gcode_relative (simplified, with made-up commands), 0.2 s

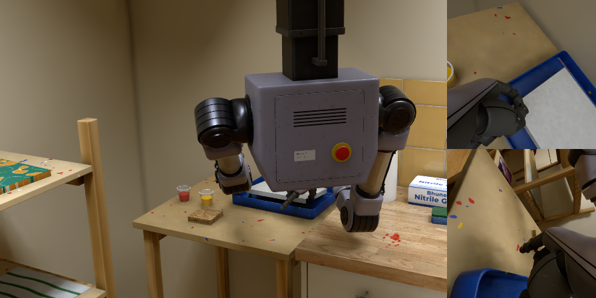R 510 -94 53, 52 22 -83, -30 95 6, 70, tips 16 -12 123, 26 104 125, 5 44 74, -11 40 66, -27 37 59. L 644 29 83, -22 -79 -57, -69 -28 66, 0, tips 33 -78 94, 26 -110 121, 5 -40 64, -11 -38 59, -27 -36 54. Base. Camera -1398 395 837, 95 -12 -29, -14 -99 -4

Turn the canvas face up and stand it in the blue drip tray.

T1 G91 G1 X-1.8 Y2.0 Z-12.1 A0.2 B0.1 C0.3 S55.6
T2 G91 G1 X-1.5 Y1.0 Z-11.4 A0.9 B0.8 C0.6 S0.0
